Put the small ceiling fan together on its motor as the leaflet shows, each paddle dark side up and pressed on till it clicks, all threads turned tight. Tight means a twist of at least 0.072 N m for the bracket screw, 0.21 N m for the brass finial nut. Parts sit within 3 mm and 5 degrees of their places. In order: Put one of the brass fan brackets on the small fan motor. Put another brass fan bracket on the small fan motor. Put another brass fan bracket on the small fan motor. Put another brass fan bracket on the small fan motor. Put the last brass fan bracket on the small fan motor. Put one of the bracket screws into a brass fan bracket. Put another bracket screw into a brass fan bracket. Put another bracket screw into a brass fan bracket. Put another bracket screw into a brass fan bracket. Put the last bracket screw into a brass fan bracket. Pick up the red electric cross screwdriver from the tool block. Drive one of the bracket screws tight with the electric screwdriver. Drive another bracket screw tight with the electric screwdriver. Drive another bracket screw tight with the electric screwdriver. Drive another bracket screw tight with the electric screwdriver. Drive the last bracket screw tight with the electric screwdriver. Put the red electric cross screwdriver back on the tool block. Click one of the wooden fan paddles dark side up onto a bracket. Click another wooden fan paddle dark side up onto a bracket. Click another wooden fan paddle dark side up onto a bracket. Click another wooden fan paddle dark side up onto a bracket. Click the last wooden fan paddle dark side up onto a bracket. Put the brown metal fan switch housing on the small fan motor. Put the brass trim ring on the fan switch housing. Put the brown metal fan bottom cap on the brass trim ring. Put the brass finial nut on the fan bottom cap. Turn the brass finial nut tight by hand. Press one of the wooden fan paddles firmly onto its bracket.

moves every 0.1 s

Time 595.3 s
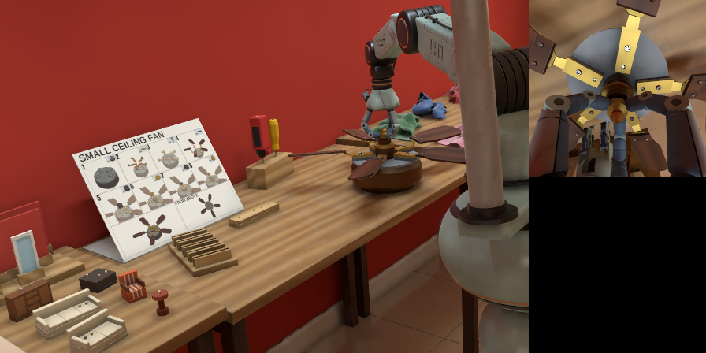C516 R577614711500600500598500478022t500480631i516510631m486512630e587531627

R497501499500557500500
R497501499500556500500
R498501499500553499500
R498500500500533499500
hold
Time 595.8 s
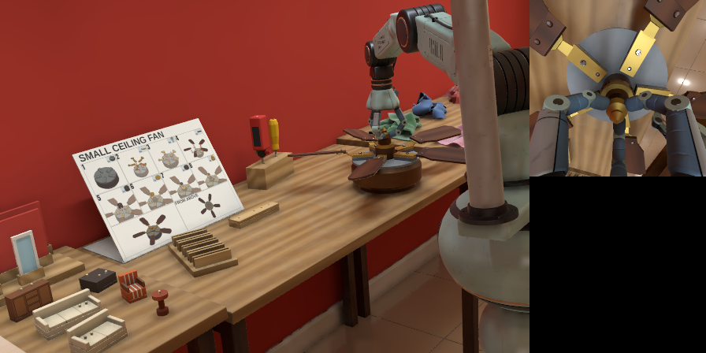C516 R577614711500600500541500409022t500479632i516509630m486511630e587530627

R498500500i490496494m506493495
hold
R500500500500500500500
hold
hold
